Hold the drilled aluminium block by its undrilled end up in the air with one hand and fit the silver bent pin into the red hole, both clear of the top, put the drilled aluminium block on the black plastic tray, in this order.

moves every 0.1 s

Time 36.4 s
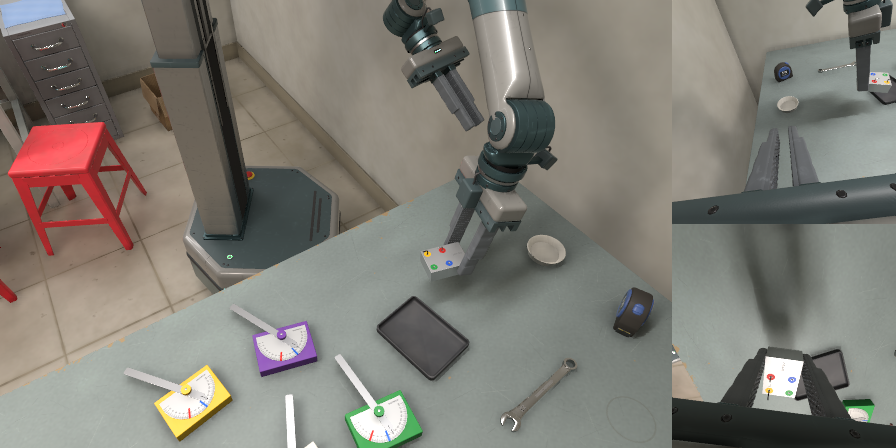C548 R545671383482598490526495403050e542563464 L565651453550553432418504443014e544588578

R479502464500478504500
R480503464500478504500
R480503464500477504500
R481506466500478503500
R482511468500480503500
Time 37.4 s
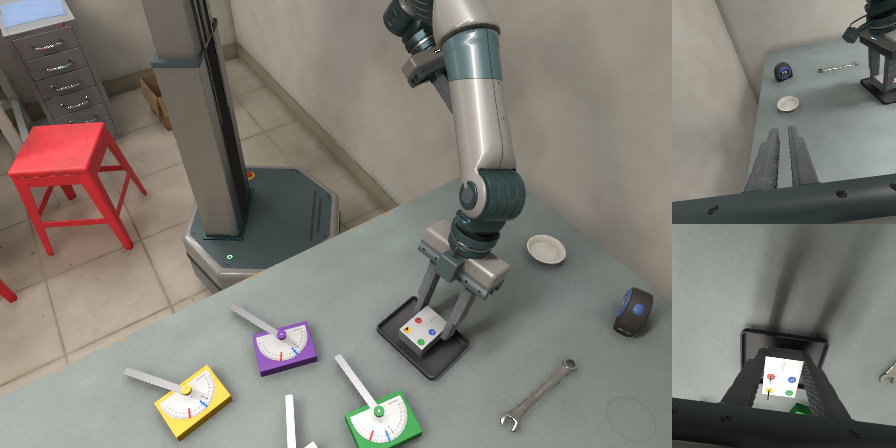C548 R534687361480596483565500424050e533576445 L565651453550554432418504443014e544588579

R499511502
R499505501
hold
hold
hold
R499499501500500500510
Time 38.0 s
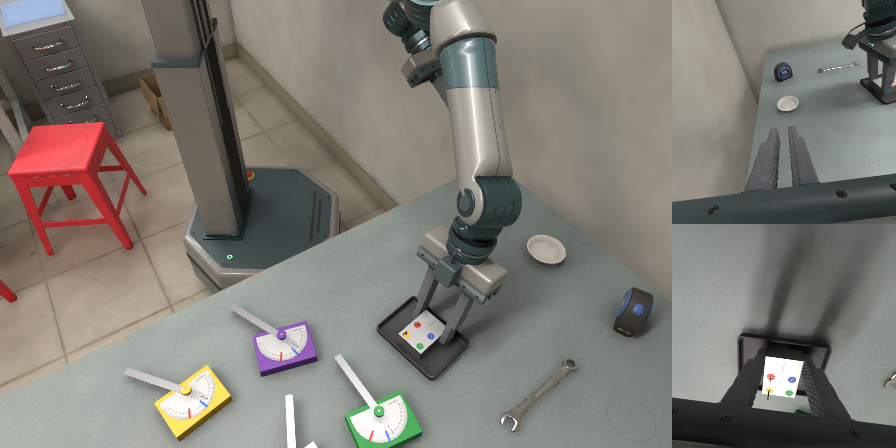C548 R534689361480596483565500424050e532579445 L565651453550553432418504443014e544588579

R499499501500500500508
hold
hold
R499494502
R501487503
R502474504
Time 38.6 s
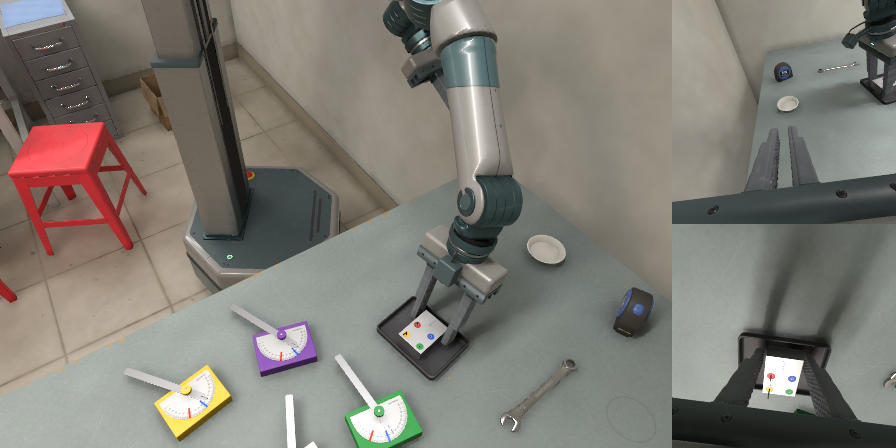C548 R534689361480596483565500424058e533578445 L565651453550553432418504443014e544588579

R503460505
R502449505
R501444504
R499448502500500500500
R498459501e500475502
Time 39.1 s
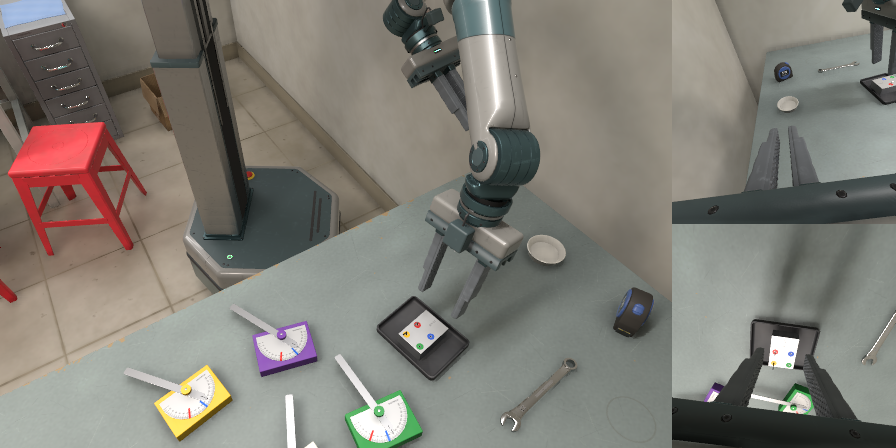C548 R536671363481597482565499424058e535563450 L565651453550553432418504443014e544588579

R498474501
hold
R499495501
hold
hold
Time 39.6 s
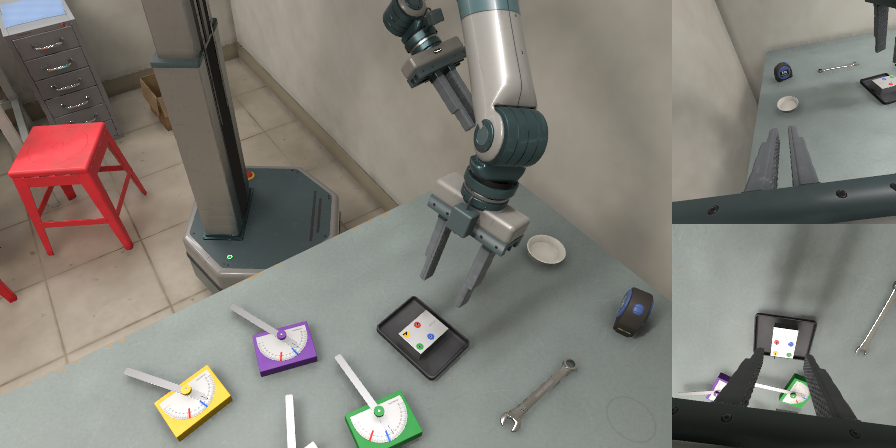C548 R535662363480597483565500424058e535558450 L565651453550553432418504443014e544588578

hold
hold
hold
hold
hold
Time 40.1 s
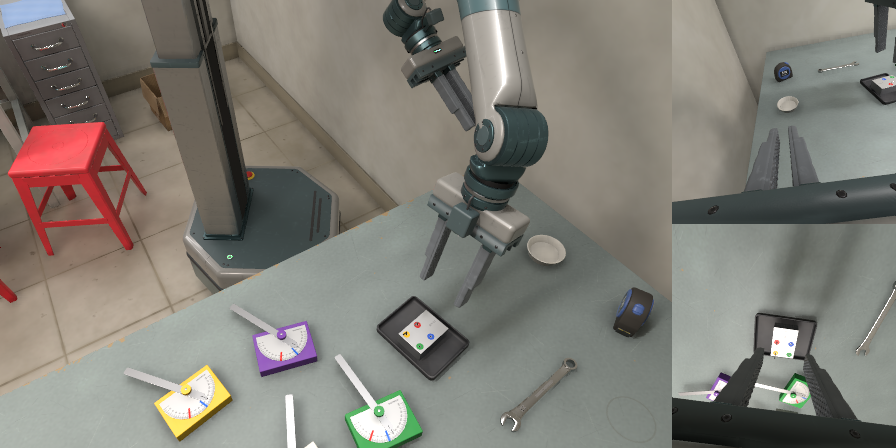C548 R535662363480596483565500424058e535558450 L565651453550553432418504443014e544588578

done
